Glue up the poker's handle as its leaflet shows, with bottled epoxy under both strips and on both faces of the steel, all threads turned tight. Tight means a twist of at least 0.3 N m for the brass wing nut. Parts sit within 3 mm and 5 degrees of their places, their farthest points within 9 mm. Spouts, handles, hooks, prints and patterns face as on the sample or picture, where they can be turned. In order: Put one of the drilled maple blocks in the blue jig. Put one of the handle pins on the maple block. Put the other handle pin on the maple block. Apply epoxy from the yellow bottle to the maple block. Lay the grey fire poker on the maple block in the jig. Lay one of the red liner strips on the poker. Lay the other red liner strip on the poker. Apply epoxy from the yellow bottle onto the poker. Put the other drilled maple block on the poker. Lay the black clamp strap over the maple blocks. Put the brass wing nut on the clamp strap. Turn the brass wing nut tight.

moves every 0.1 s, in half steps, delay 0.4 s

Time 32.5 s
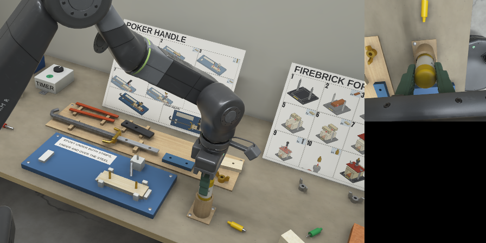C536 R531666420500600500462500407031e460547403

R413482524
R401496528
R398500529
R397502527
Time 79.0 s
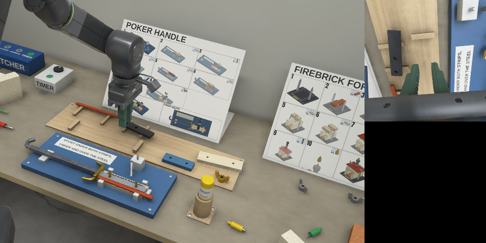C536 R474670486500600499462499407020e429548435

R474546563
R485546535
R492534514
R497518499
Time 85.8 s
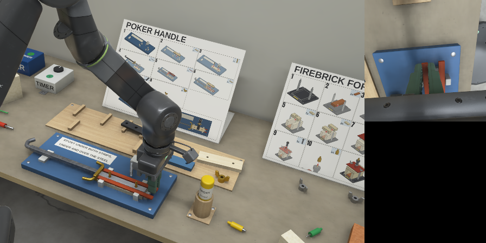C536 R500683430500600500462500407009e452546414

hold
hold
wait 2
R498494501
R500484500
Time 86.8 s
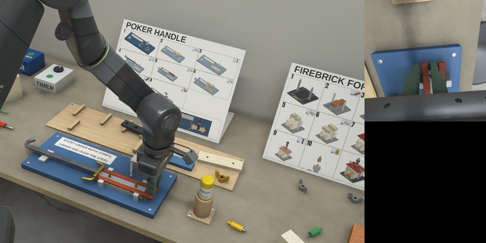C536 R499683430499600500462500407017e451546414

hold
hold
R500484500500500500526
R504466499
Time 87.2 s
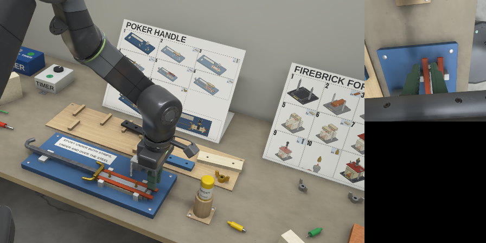C536 R499677430499600500462500407017e449543411

R513446495
R526436490
R548436485
R566448478
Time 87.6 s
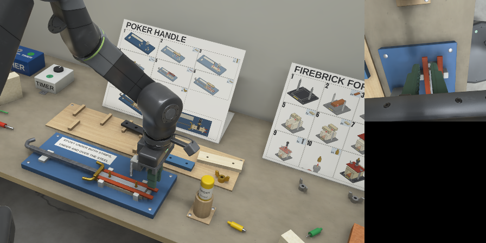C536 R500675430499600500462500407017e447541410

R580462475
R587474475
R580486475
R569492479
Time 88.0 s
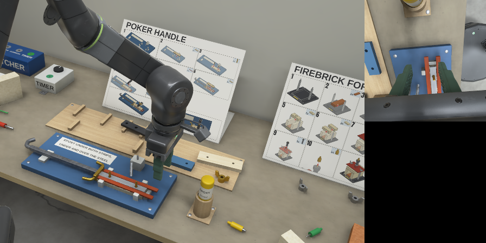C536 R507662428499600500462500407043e447539404

R548500485499500498500
R529506492
R511506496
hold
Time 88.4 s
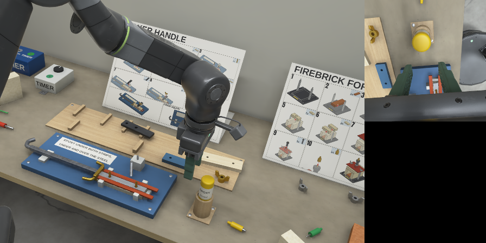C536 R525658422499600500462500407043e455543402

hold
hold
R498512501
R500526500
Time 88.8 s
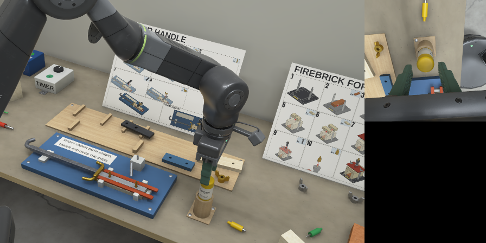C536 R531659420500600500462500407043e458545402

R499538498
R497540499
R497534499
R498526501
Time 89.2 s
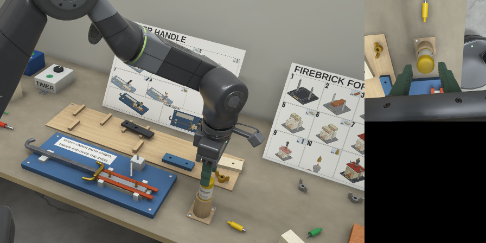C536 R531661421500600500462500407043e459546403

R497514499
hold
hold
hold
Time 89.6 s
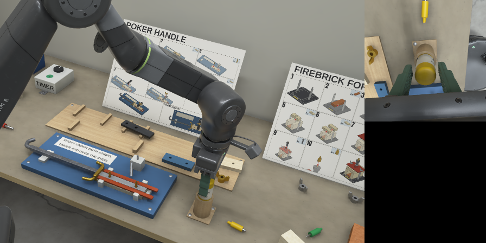C536 R531669420500600500462500407043e462550404

R498498501500500500497
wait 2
R500500500500500500497
hold
R497498499500500500497
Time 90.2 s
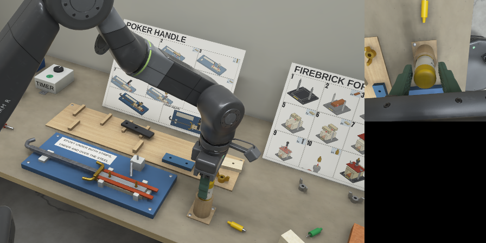C536 R531669420500600500462500407043e462550404

hold
R498498501500500500497
hold
R498500501500500500497
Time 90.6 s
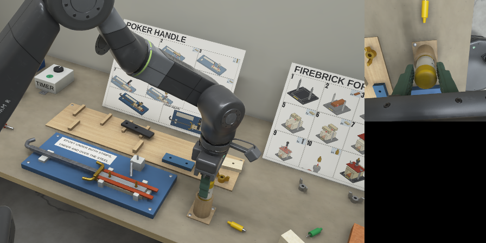C536 R531669420500600500462500407034e463550404

hold
hold
R497496499
R497480499
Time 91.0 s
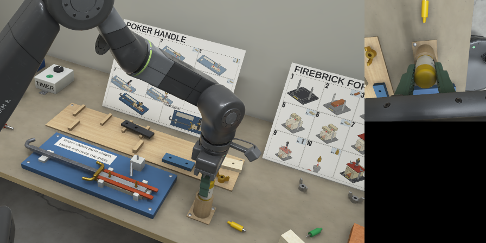C536 R531669420499600500462500407031e463550404

R500460500
R500440500
R492432501
R463442509
R430460519
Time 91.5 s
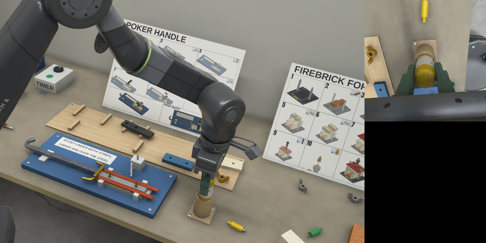C536 R531665420499600500462500407031e461548403

R405480526
R396494530
R391502529
R390502530
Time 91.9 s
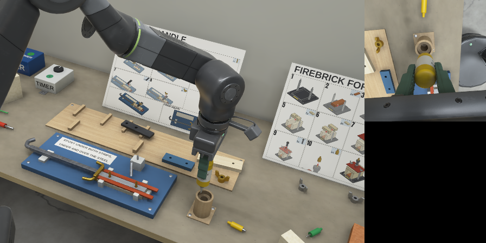C536 R524654423500600500462500407031e452541401

R390502530
R392504531
R391504529
R391506529
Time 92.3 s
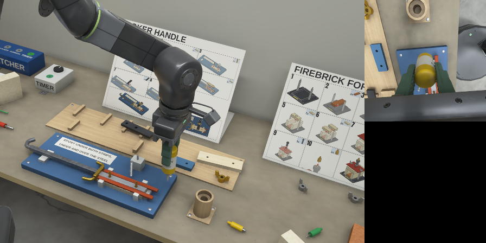C536 R502654429500600500462500407031e438533402

R399514526
R413522524
R444528516
R471528508
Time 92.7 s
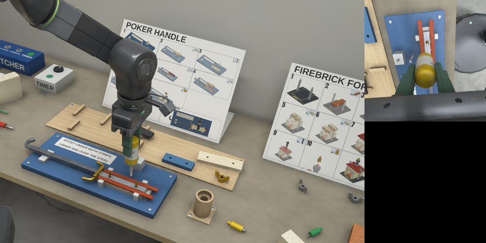C536 R479655436500600500462500407031e425529402

R490518502
hold
R499500498
hold
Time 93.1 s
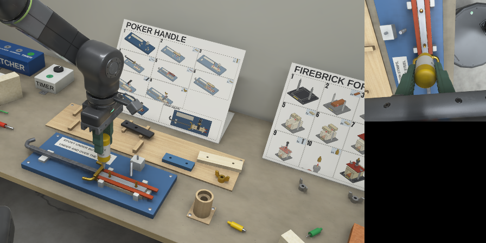C536 R466661440500600500462499407031e421529406

hold
R497506499
R497512499
hold
R500502500
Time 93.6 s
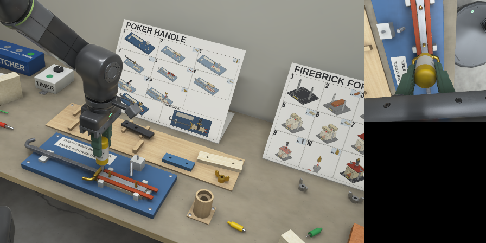C536 R466662440499600500462499407031e422529406

R503498497
R507498495
R509498495
R508498493
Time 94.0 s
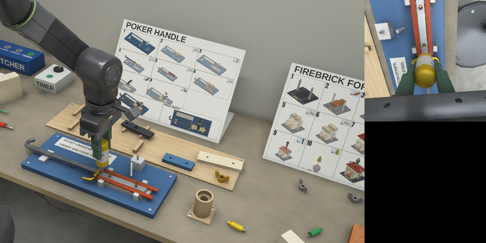C536 R466663440499600500462499407031e422530408

R504494488
R499488481
R503488480
R511494483
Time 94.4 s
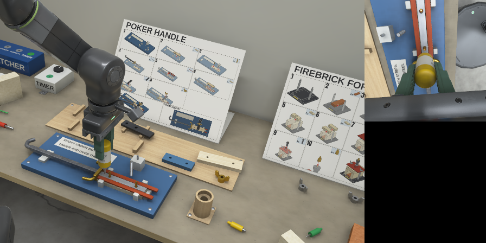C536 R468663439499600500462499407031e424530407

R519498489
R520502497
R518506508
R515510512499500498500
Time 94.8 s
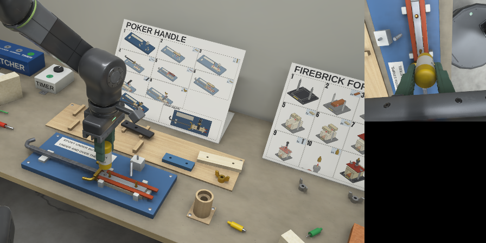C536 R470662435499600500462500407031e423529405

R517506505
R521500494
R527498488
R527500488
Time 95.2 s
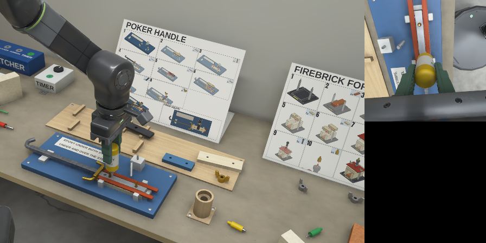C536 R473663436500600500462499407031e426531407

R527498488
R527498488
R527498488
R525498487
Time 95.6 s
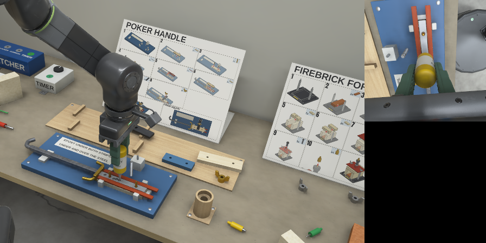C536 R479664435500600500462500407031e430532407

R513494483
R503490480
R503490480
R511492483
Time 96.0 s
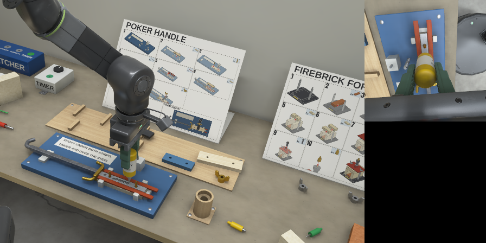C536 R485663432500600500462500407031e433533406

R518498491
R521502499
R517506506
R513508512
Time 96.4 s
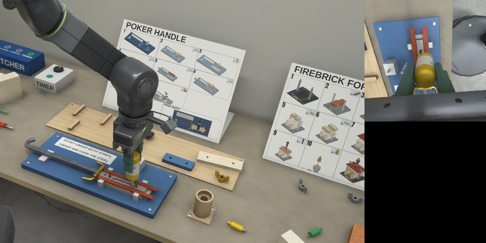C536 R487662428500600500462500407031e433532403

R512506509
R511502500
R511498494
R509498495
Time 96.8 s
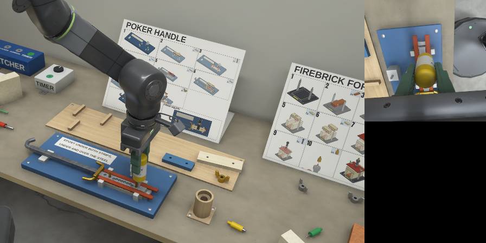C536 R491663429500600500462499407031e436534405

R505498496
R503496497
R503486497
R503478497
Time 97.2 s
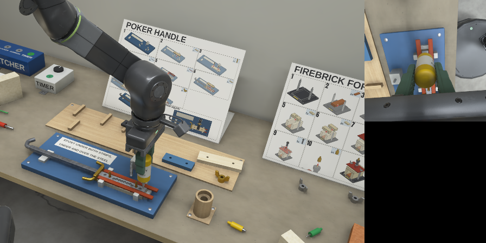C536 R493663429500600500462500407031e438534405

R501482497
hold
R500498500
hold
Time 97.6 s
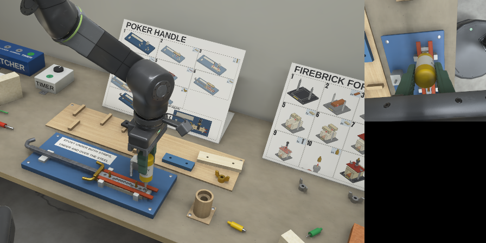C536 R494661428500600500462500407031e437534404

R500498500
R508486497
R519474495
R545470490
R571474485
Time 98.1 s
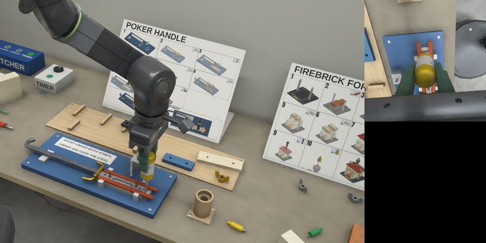C536 R495660428500600500462500407031e437533404

R589484480
R597492479
R597496479
R591500481
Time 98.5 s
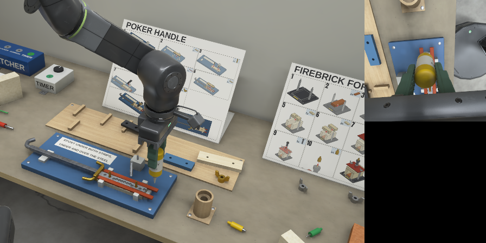C536 R504655426500600500462500407031e440534402

R569510485
R545522490
R521532494
R504538499
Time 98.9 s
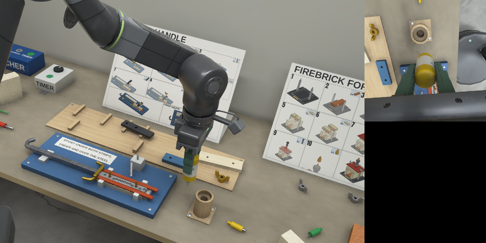C536 R525654422500600500462500407031e452541401

R498540501
R496540501
R498536501
R497530499
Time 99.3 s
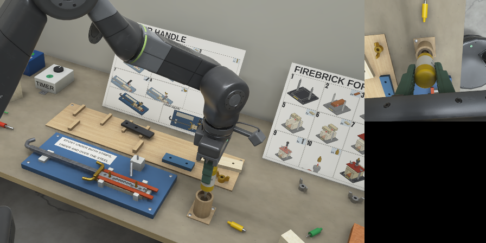C536 R531662420500600500462500407031e459546402

R497516499
hold
hold
R498500501500500500523
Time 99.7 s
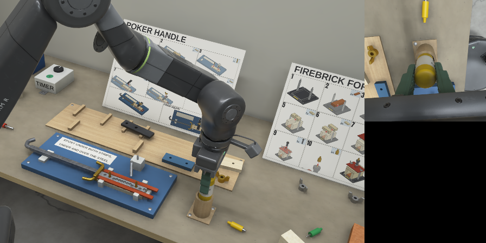C536 R531669420500600499462499407031e462550404

hold
hold
hold
hold
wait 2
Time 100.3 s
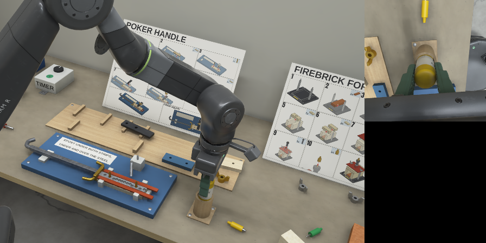C536 R531669420500600500462500407041e462550404

hold
R497480499
R498460501
R501438508
R505428519500498500500
R514438550500496500500
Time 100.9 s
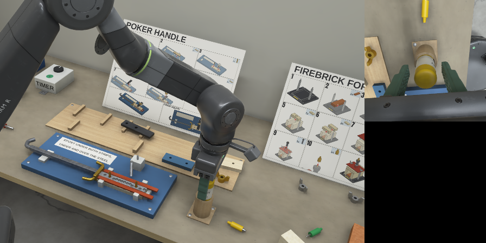C536 R531669421500600500462499407054e462549404

R523460579500494500500
R529484596500492500500
R530494600500492500500
R530500600500492500500
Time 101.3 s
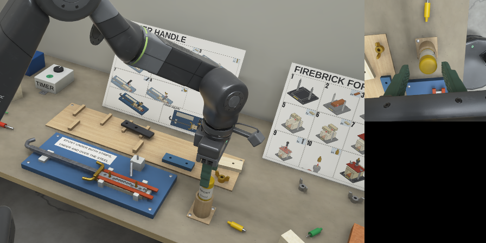C536 R532656424500600500463500407054e458546404

R530504598502492499500
R528518594502492499500
R525538587502492499500
R518566566
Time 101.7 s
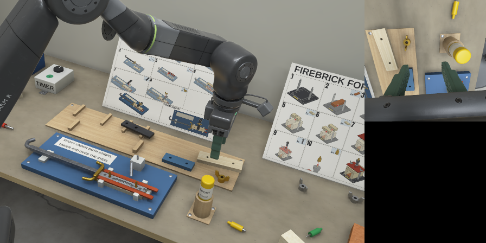C536 R539653444500600499468499405054e462555415

R511584541500496500500
R504590518
R500582504
R497562499
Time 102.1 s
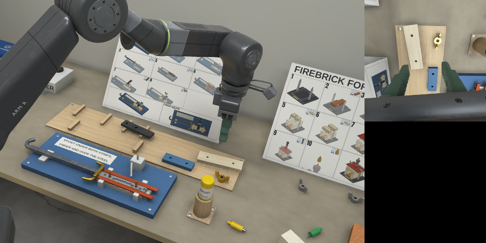C536 R545659463500600500474500403054e467569426

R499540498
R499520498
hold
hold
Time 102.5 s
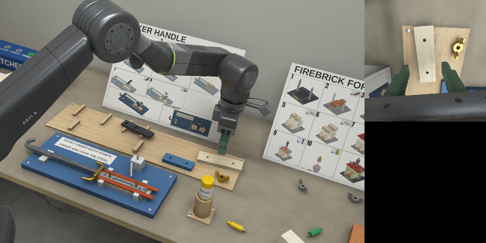C536 R546677467499600499475499403054e471579430

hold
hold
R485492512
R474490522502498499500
